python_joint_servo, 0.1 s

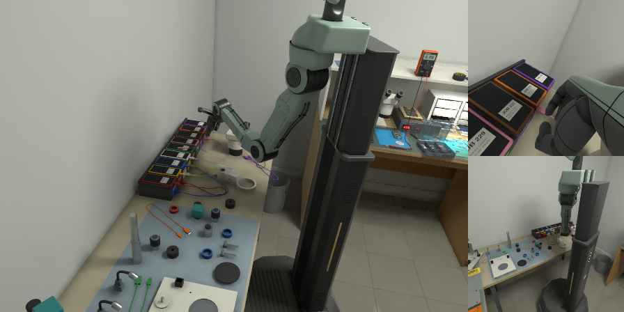R joints 61 19 88 -12 -69 43, 383 -575 854, 26 -5 -96, -16 -99 1, 5, tips 22 39 128, 24 74 131, 8 52 90, -14 48 79. Torso joints 665. Base. Camera 456 1127 1745, -11 -85 -52, -99 9 6
arm.servo_j([1.067, 0.323, 1.542, -0.218, -1.201, 0.759])
arm.gripper.move(0.005)
arm.move_thumb(0.022, 0.039, 0.128)
arm.move_index(0.024, 0.074, 0.131)
arm.move_middle(0.008, 0.052, 0.090)
arm.move_ring(-0.014, 0.048, 0.079)
torso.move(0.665)
base.move(0.000, 0.000, 0.000)

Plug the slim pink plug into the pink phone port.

arm.servo_j([1.038, 0.294, 1.613, -0.161, -1.225, 0.694])
arm.move_thumb(0.022, 0.038, 0.129)
arm.move_index(0.023, 0.074, 0.131)
arm.move_middle(0.008, 0.052, 0.089)
